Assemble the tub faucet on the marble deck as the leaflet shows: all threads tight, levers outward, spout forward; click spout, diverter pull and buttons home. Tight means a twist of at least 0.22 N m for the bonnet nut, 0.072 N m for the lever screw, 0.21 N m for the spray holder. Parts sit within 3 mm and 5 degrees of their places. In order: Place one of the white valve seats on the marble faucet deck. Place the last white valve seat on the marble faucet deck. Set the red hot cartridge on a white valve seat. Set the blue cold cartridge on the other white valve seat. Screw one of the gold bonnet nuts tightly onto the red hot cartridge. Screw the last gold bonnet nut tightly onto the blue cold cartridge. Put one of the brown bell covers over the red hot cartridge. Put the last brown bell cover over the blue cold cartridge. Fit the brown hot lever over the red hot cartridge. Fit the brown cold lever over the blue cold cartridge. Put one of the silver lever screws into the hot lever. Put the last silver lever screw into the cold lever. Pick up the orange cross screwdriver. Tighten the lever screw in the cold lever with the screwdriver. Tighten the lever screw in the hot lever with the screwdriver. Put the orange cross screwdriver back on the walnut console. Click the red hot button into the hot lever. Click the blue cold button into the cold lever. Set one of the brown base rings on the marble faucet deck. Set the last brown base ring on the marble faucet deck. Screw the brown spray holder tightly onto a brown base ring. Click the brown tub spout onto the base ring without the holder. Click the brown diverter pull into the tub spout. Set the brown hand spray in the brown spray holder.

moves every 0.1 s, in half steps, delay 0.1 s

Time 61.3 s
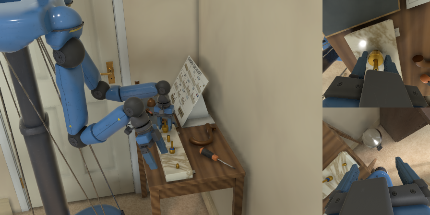C528 R486702520535593486462500408094e404692554 L492740639500600500598500478044e413685650

L500498500500384500500
L500500500500384498500
L500500500500384500500
L498500500500390500486
L500500500500432500500
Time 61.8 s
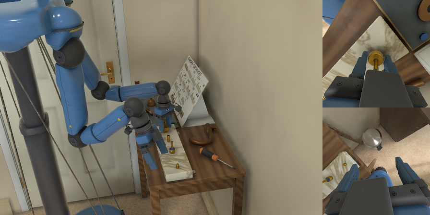C528 R486702520535593486462500408094e404692554 L492740639500600500563500578044e413685650

L500500500500478500500
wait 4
L500498500500500500492
hold
hold
L500500500500550500500
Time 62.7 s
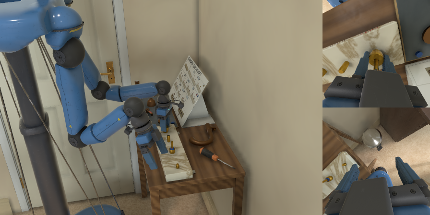C528 R486702520535593486462500408094e404692554 L492740639500600500537500593036e413685650

L500500500500598500500
L500500502500614500500
L500500502500616500500
L500500502500618500500
L500500502500618500500
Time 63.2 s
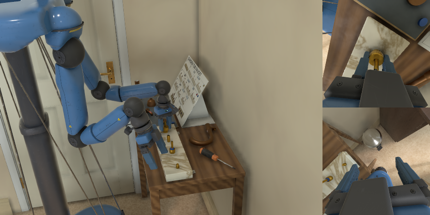C528 R486702520535593486462500408094e404692554 L492740639500600500593500537036e413685650

L500500502500616500500
L502500502500616500500
L502500500500616500500
L502500500500616500500
L502500500500618500500
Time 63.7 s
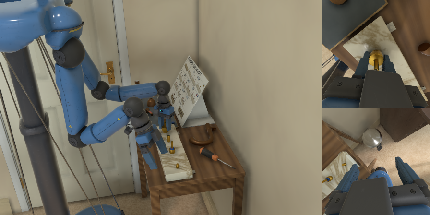C528 R486702520535593486462500408094e404692554 L491740639500600500574500433036e413685650

L502500500500618500500
L502500500500616500500
L502500500500616500500
L502500500500618500500
L502500500500616500500
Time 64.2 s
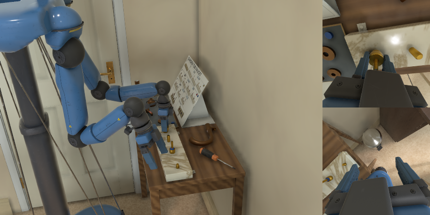C528 R486702520535593486462500408094e404692554 L491740639500600500472500404036e413685650

L502500500500616500500
L502500500500618500500
L500500500500618500500
L500500500500616500500
L500500500500616500500
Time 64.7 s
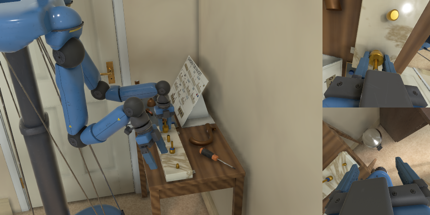C528 R486702520535593486462500408094e404692554 L491740639500600500401500483036e412685650

L500500500500618500500
L500500500500618500500
L500500500500616500500
L500500500500616500500
L500500500500610500500
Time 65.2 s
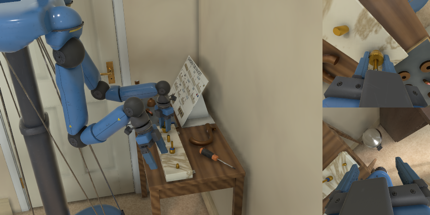C528 R486702520535593486462500408094e404692554 L491740639500600500441500581036e412685650

L500500500500568500500
L500500500500522500500
L500500500500504500500
hold
hold
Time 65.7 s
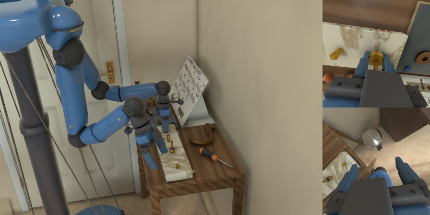C528 R486702520535593486462500408094e404692554 L491740639500600500490500600036e412685650

L500500500500500500510
L500500500500500500508
hold
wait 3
L500498500500492500500
L500498500500450500500
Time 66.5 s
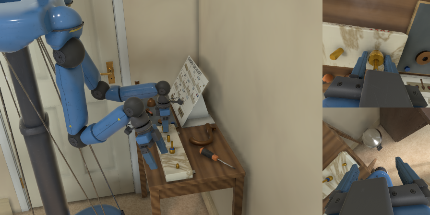C528 R486702520535593486462500408094e404692554 L492740639500600500490500600044e412685650

L500498500500406500500
L500500500500388500500
L500500500500384500500
L500500500500382500500
L500498500500382500500
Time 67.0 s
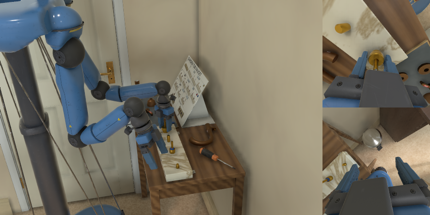C528 R486702520535593486462500408094e404692554 L492740639500600500421500561044e413685650

L500500500500384500500
L500500500500384500500
L500500500500384500500
L500498500500384500500
L498500500500382500500
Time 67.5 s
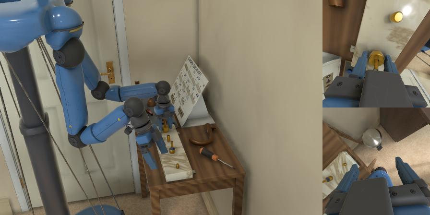C528 R486702520535593486462500408094e404692554 L492740639500600500410500456044e413685650

L498500500500384500500
L500500500500384500500
L500498500500382500500
L500498500500382500500
L500500500500384500500
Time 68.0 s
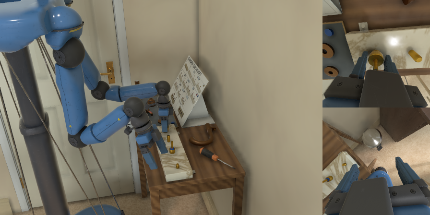C528 R486702520535593486462500408094e404692554 L492740639500600500501500400044e412685650

L500500500500384500500
L500500500498384500500
L500500500498384500500
L500500500500382500500
L500498500500382500500
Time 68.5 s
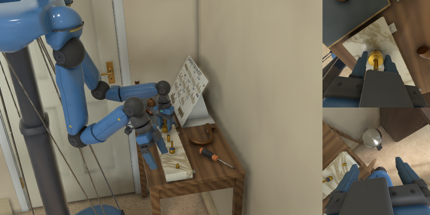C528 R486702520535593486462500408094e404692554 L492740639500600500590500457044e413685650

L500498500500384500500
L498500500500384500500
L500500500500384500500
L500500500500384500500
L500500500500390500485
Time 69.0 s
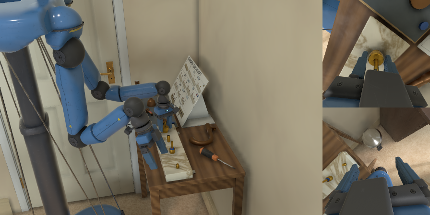C528 R486702520535593486462500408094e404692554 L492740639500600500579500562044e413685650

L500500500500432500500
L500500500500478500500
hold
L500498500500500500500
hold
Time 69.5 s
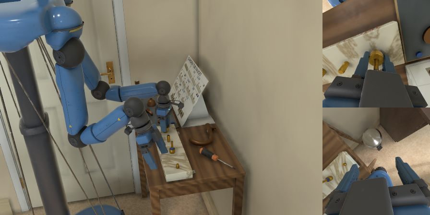C528 R486702520535593486462500408094e404692554 L492740639500600500537500593036e413685650

hold
L500498500500500500492
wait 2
L500498500500550500500
L500500500500600500500
L500500502500614500500
L500500502500616500500
L500500502500618500500
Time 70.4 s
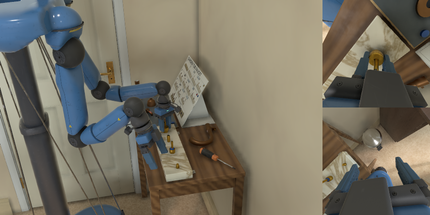C528 R486702520535593486462500408094e404692554 L492740639500600500582500557036e413685650

L500500502500616500500
L500500502500616500500
L502500502500618500500
L502500500500616500500
L502500500500616500500
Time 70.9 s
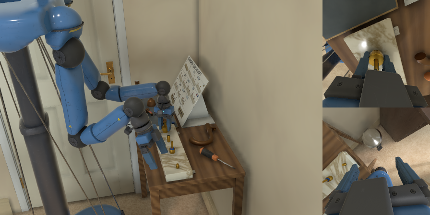C528 R486702520535593486462500408094e404692554 L491740639500600500587500450036e413685650

L502500500500618500500
L502500500500618500500
L502500500500616500500
L502500500500616500500
L502500500500618500500
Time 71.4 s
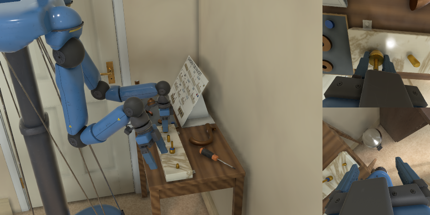C528 R486702520535593486462500408094e404692554 L491741639500600500494500400036e413685650

L502500500500616500500
L502500500500616500500
L502500500500618500500
L502500500500618500500
L500500500500616500500
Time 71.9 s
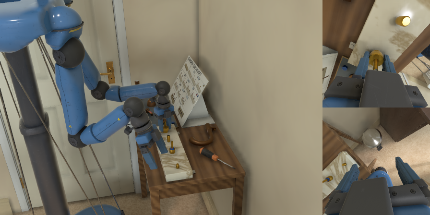C528 R486702520535593486462500408094e404692554 L491741639500600500408500462036e412685650

L500500500500616500500
L500500500500618500500
L500500500500618500500
L500500500500616500500
L500500500500616500500
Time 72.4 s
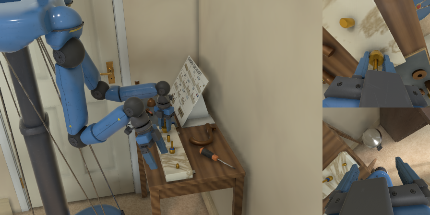C528 R486702520535593486462500408094e404692554 L491741639500600500425500566036e412685650

L500500500500608500500
L500500500500568500500
L500498500500524500500
hold
hold
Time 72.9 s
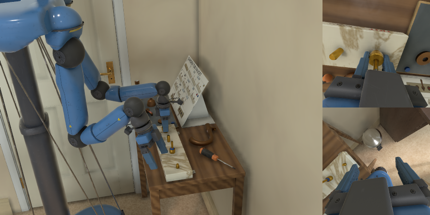C528 R486702520535593486462500408094e404692554 L492741639500600500490500600036e412685650

L500498500500500500510
L500498500500500500508
hold
hold
L500500500
hold
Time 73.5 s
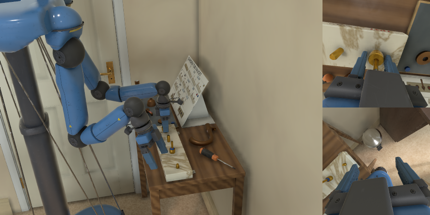C528 R486702520535593486462500408094e404692554 L492741639500600500490500600046e412685650

L500500500500474500500
L500500500500428500500
L500500500500398500500
L498500500500390500500
L498498500500388500500
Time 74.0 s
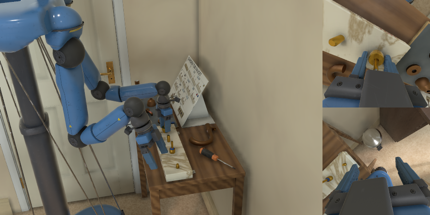C528 R486702520535593486462500408094e404692554 L492741639500600500447500584044e412685650

L500498500500388502500
L500500500500388502500
L500500500500388500500
L500500500500388500500
L500500500500388500500
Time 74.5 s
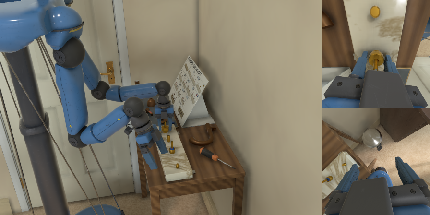C528 R486702520535593486462500408094e404692554 L492741639500600500400500493044e413685650

L500500500500390500500
L500498500500388500500
L500498500500388500500
L500500500500388500500
L500500500500388500500
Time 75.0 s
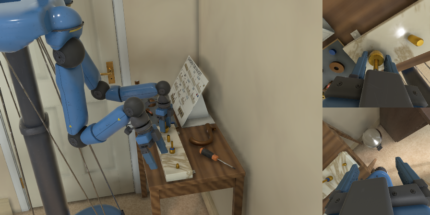C528 R486702520535593486462500408094e404692554 L492741639500600500458500409044e413685650

L498500500500388500500
L498500500500388500500
L500500500500388500500
L500498500500388500500
L500498500500388500500
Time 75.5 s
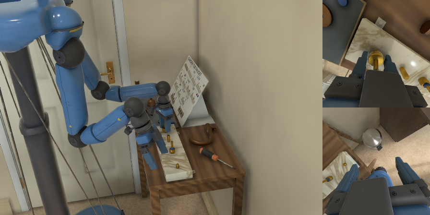C528 R486702520535593486462500408094e404692554 L492741639500600500560500420044e412685650

L500500500500390500500
L500500500500388500500
L500500500500388500500
L500500500500388500500
L500498500500388498500
